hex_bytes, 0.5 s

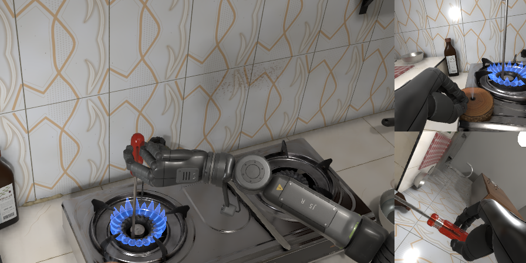R -42 742 850, -70 3 72, -72 0 -70, 17, tips 15 31 124, 24 63 126, 6 63 125, -10 43 56, -22 41 51. L -86 985 708, 10 76 64, 74 38 -56, 0, tips 14 -42 123, 22 -51 126, 4 -50 125, -13 -51 122, -28 -53 109. Base. Camera 1016, 6 63 78, 100 -9 0

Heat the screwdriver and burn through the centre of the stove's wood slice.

800800800800800800F9A800800800800800800800800800800800800800800800800800800800800800FFF800800800800800800800800800800800800800800800800800800
